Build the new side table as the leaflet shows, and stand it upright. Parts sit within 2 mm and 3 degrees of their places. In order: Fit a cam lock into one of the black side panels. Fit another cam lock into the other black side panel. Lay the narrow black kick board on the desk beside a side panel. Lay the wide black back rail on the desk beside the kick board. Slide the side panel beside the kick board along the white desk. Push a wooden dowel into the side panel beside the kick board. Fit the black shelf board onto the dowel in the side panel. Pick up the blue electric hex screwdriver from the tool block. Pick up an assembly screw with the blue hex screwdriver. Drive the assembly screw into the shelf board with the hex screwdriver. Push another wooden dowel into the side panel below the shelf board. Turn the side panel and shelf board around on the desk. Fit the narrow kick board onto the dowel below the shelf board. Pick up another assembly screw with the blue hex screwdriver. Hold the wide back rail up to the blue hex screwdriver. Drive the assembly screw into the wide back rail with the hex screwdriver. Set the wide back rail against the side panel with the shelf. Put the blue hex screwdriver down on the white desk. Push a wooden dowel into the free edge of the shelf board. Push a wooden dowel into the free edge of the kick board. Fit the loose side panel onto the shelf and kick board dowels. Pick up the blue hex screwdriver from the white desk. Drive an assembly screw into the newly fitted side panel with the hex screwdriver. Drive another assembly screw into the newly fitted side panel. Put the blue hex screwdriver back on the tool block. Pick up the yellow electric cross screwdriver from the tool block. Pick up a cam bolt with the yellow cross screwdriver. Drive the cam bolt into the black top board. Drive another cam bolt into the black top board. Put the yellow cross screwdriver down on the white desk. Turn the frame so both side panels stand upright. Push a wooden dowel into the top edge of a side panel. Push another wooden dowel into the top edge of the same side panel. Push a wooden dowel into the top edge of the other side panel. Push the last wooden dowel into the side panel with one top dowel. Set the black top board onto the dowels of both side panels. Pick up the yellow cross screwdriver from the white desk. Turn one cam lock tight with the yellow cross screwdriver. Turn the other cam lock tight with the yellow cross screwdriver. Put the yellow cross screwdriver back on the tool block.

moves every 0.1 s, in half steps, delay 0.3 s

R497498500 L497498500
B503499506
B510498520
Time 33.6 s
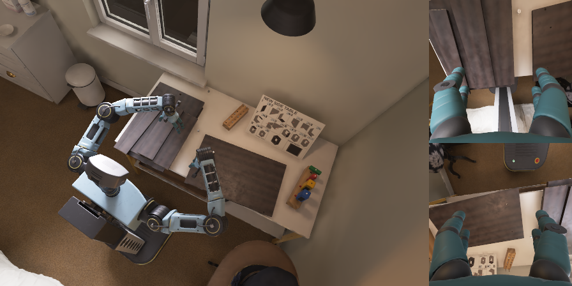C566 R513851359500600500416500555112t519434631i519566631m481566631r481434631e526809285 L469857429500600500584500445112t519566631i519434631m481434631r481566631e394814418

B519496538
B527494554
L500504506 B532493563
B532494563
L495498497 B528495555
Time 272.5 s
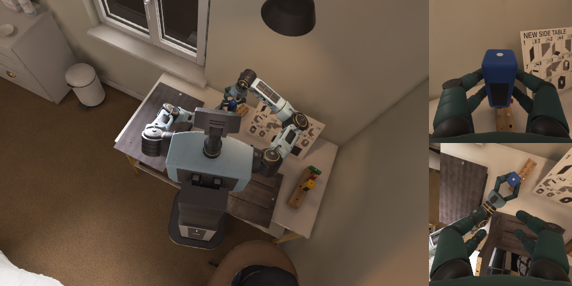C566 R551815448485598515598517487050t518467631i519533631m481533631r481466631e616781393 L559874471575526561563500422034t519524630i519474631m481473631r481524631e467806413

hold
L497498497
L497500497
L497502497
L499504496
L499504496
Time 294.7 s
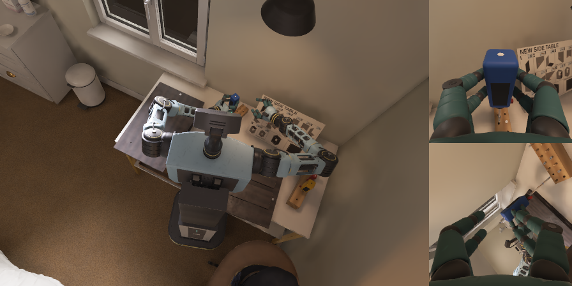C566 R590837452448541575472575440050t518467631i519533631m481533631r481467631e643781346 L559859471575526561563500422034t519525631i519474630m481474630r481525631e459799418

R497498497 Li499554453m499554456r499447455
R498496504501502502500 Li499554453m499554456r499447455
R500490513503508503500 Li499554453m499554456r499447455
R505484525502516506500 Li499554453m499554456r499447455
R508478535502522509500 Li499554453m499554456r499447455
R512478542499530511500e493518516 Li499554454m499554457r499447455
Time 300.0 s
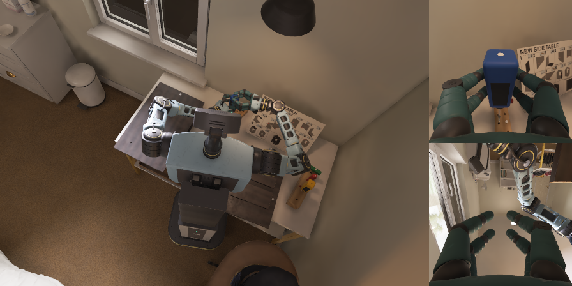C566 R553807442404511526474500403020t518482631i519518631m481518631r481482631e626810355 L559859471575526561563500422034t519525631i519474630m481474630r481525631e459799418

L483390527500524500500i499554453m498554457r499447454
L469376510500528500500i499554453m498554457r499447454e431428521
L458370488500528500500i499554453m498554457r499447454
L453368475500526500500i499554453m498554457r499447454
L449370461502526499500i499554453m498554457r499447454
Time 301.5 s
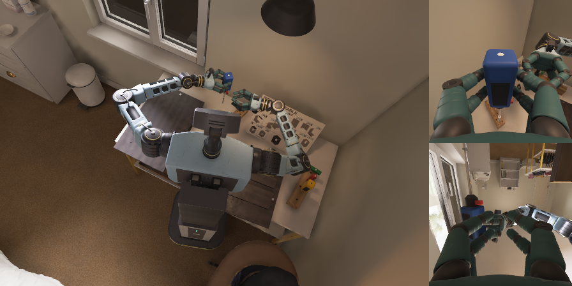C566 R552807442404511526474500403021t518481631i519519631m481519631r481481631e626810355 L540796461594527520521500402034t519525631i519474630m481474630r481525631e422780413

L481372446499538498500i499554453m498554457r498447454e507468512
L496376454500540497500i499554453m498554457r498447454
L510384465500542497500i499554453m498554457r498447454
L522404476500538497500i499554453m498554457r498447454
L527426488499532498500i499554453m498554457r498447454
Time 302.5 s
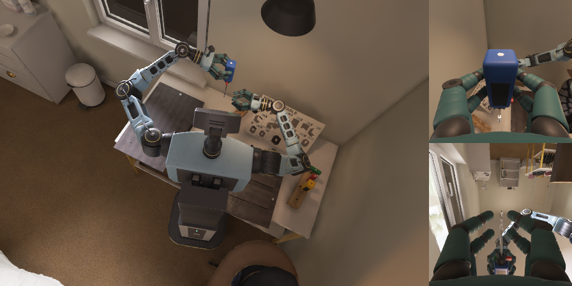C566 R553807442404511526474500403021t518481631i519519631m481519631r481481631e626810355 L538755446593527476476499403034t519525631i519474630m481474630r481525631e427771418

Li499554453m498554457r498447454
Li499554453m498554457r498447454
Li499554453m498554457r498447454
L500500497i499554453m498554457r498447454
Li498554453m498554457r498447454
Li498554453m498554457r498447454
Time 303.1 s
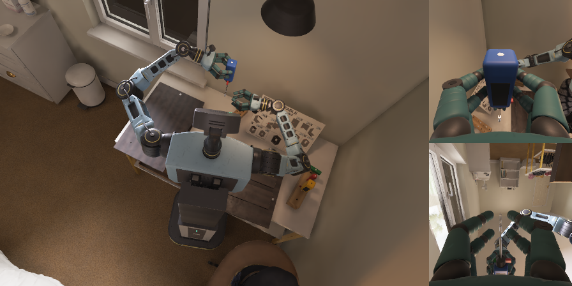C566 R552807442404511526474500403021t518481631i519519631m481519631r481481631e626810355 L538754446593526476475499403034t519525631i519474630m481474630r481525631e429770419

Li498554453m498554457r498447454
Li498554453m498554457r498447454
Li498554453m498554457r498447454
Li498554453m498554457r498447454
Li498554453m498554457r498447454
Li498554453m498554457r498447454
Li498554453m498554457r498447454
Li498554453m498554457r498447454
Li498554453m498554457r498447454
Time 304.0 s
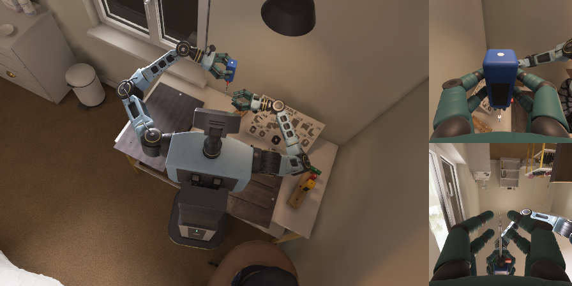C566 R552807442404511526474500403021t518481631i519519631m481519631r481481631e626810355 L539755446593526476475499403034t519525631i519474630m481474630r481525631e429770419

R496500498i500499500m500499500r500501500 Li498554453m498554457r498447454
R483502501t500504499i500495498m500494498r500506498 Li498554453m498554457r498447454
R468504506t500502500i500497500m500497500r500503500 Li498554453m498554457r498447454
R457504508t500503499i500496499m500495499r500504499 Li498554453m498554457r498447454
R455502509t500499501i500502501m500501501r500499501 Li498554453m498554457r498447454
R461502507t500500501i500501501e490502522 Li498554453m498554457r498447454
R470502504i500501501e491500518 Li498554453m498554457r498447454
R476502502m500501500 Li498554453m498554457r498447454
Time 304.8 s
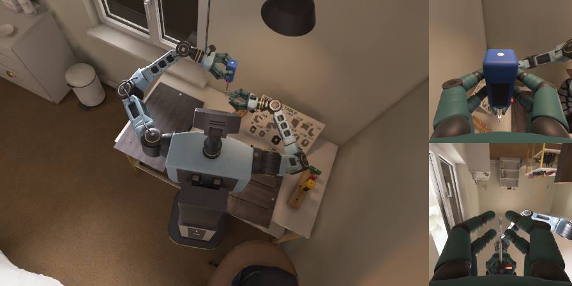C566 R548808443404511525474500403015t518484630i519515630m481514631r481485630e625812356 L539755446593526476475499403034t519525631i519474630m481474630r481525631e429770419

R480500501 Li498554453m498554457r498447454
R484500500 Li498554453m498554457r498447454
Li498554453m498554457r498447454
Li498554453m498554457r498447454
Li498554453m498554457r498447454
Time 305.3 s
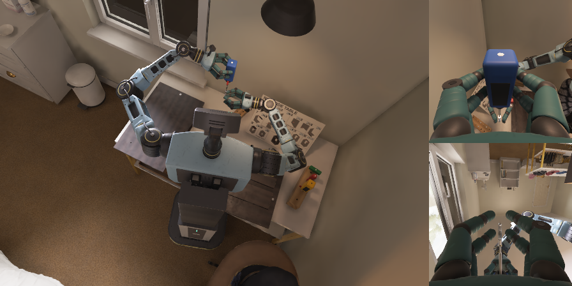C566 R542808445404511525474500403016t518484632i519516631m481516631r481484631e622812359 L539755446593526476475499403034t519525631i519474630m481474630r481525631e429770419

Li498554453m498554457r498447454
Li498554453m498554457r498447454
Li498554453m498554457r498447454
Li498554453m498554457r498447454
Li498554453m498554457r498447454
Li498554453m498554457r498447454
Li498554453m498554457r498447454
Li498554453m498554457r498447454
R502498496 Li498554453m498554457r498447454
Li498554453m498554457r498447454
Li498554453m498554457r498447454
Li498554454m498554458r498447454
Li498554454m498554458r498447454
Li498554453m498554457r498447454
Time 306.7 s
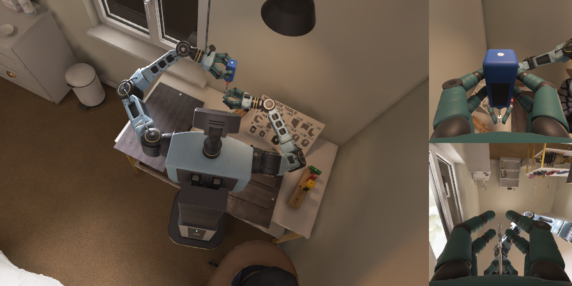C566 R541809445404511526474500403016t518484632i519516631m481516631r481484631e622812360 L538755446593526476475499403034t519525631i519474630m481474630r481525631e429770419

Li498554453m498554457r498447454
Rt500506500i500495500m500495500r500505500 Li498554454m498554458r498447454
Li498554454m498554458r498447454
Rt500506500i500494500m500495500r500505500 Li498554454m498554458r498447454
Rt500506500i500494500m500495500r500505500 Li498554454m498554458r498447454
Rt500506500i500494500m500495500r500505500 Li498554454m498554458r498447454
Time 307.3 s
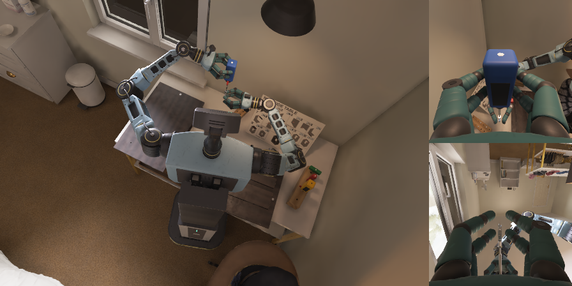C566 R542809445404511526474500403016t518484632i519516631m481516631r481484631e622812360 L538755446593526476475499403034t519525631i519474630m481474630r481525631e429770419

Ri500494500m500495500r500503500 Li498554454m498554458r498447454
Rt500503498i500497498m500496498r500504498 Li498554454m498554458r498447454
Rt500505497i500493496m500492496r500509496 Li498554454m498554458r498447454
Rt500503498i500496497m500495497r500506497 Li498554454m498554458r498447454
Li498554454m498554458r498447454
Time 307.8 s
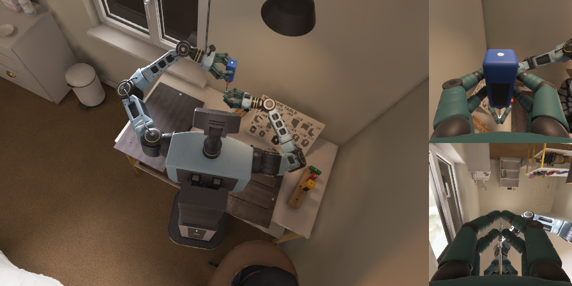C566 R542809445404511526474500403000t518494632i519508632m481510632r481490632e622812360 L538755446593526476475499403034t519525631i519474630m481474630r481524631e429770419

Li498554454m498554458r498447454
Li498554454m498554458r498447454
L499498498i498554454m498554458r498447454
R499498493494500500500 L500498503494500500500i498554454m498554458r498447454
R498498486487500500500 L501498510487500500500i498554454m498554458r498447454
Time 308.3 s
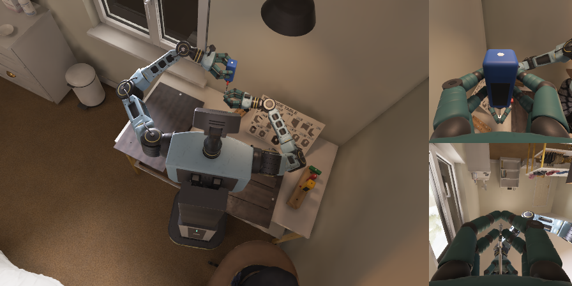C566 R542809445404511526474500403000t518495631i519508631m481510631r481490631e622812360 L538755446593526476475499403034t519525631i519474630m481474630r481524631e429770419

R498496476477500501500t500502499i500497499 L500500518477500501500i498554454m498554458r498447454
R499494467467500501500 L502504527467500501500i498554454m498554458r498447454
R498490460460500502500 L501506533460500502500i498554454m498554458r498447454
R498488457454500502500 L502510537456500503500i498554454m498554458r498447454
R497484456453498503500 L502512540453500503500i498554454m498554458r498447454
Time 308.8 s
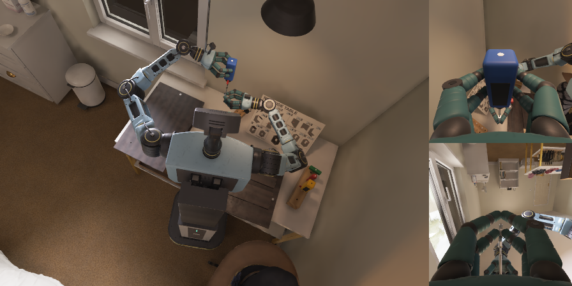C566 R541808443404513525474492404000t518495631i519508631m481510631r481490631e623812359 L539755448593524473475491404034t519525631i519474630m481474630r481524631e430771420

R497482456453498503500 L502516540452498501500i498554454m498554458r498447454
R495478457453498503500e526468497 L501520538452498501500i498554454m498554458r498447454
R497476459450500503500 L500524537452498501500i498554454m498554458r498447454
R498472460450500503500 L501526536453500503500i498554454m498554458r498447454
R498470463450500503500 L501528533453500503500i498554454m498554458r498447454
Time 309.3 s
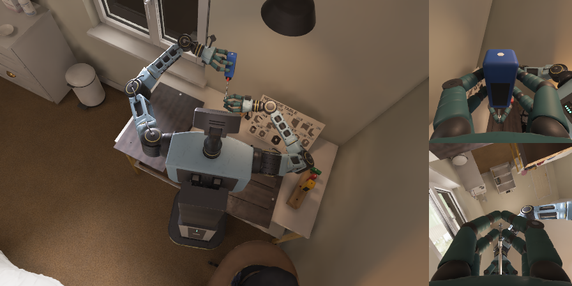C566 R541806435404519520474462411000t518495631i519508631m481510631r481490631e629807356 L539757457593516467475460412034t519525631i519474630m481474630r481524631e437772422

R498468463453500503500 L502530530453500503500i498554454m498554458r498447454
R497466466453500503500 L500532528450500503500i498554454m498554458r498447454
R497464469453500503500 L501534526450500503500i498554454m498554458r498447454
R497460471451498504500 L501536523452500501500i498554454m498554458r498447454
R497460474451498504500 L501538520453500503500i498554454m498554458r498447454
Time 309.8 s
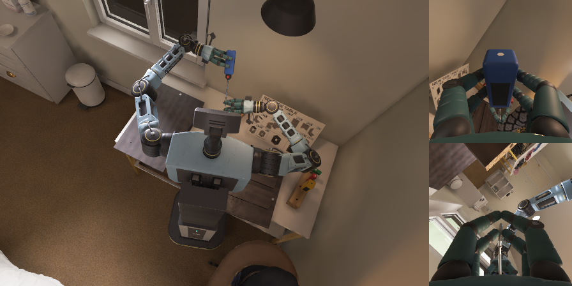C566 R541801427404523513475433430000t518495631i519508631m481510631r481490631e634800355 L539763464593505463476432430034t519525631i519474630m481474630r481524631e443775424

R496458477451498504500e508476516 L501540517453500503500i498554454m498554458r498447454
R497456481451500504500 L499542514451500504500i498554454m498554458r498447454
R499456483452500501500 L499544511450500503500i498554453m498554457r498447453e515518496
R498454486452500501500 L498544507452500501500i498554454m498554458r498447454e513522497
R498454488453500503500t500501499 L498544504453500503500i498554454m498554458r498447454
